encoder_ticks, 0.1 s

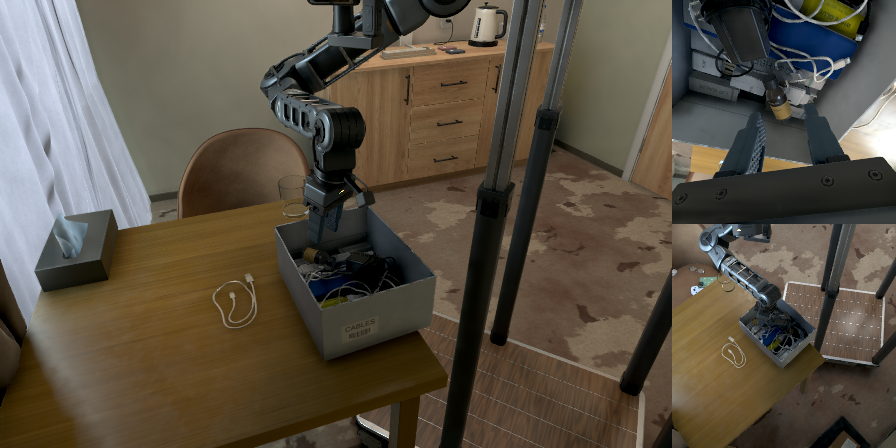R joints -25 60 -102 121 53 -107 151, 369 399 133, 21 -1 -98, 8 100 0, 43. Torso joints 412. Camera -67 1030 621, 46 -72 -53, -85 -53 -3
1768,2731,892,3426,2645,833,3763,43,412

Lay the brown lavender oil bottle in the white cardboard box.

1793,2735,945,3450,2728,879,3749,83,412
